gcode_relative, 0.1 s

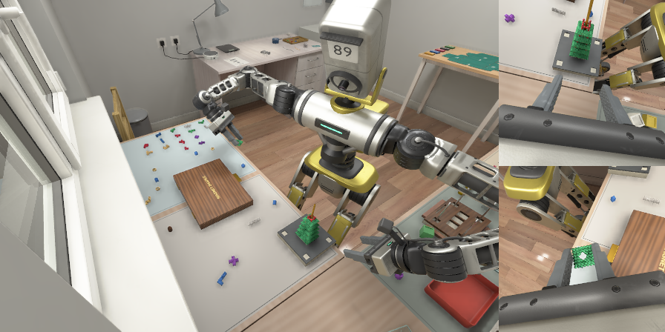R 195 -342 167, -24 66 -71, 94 34 0, 32. L 306 233 156, -14 -69 -71, -98 20 0, 60. Base. Camera 763 273 759, -54 -52 -66, -69 72 0

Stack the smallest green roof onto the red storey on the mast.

T1 G91 G1 X5.4 Y22.6 Z6.1 A-0.2 B0.1 C4.1 S25.0
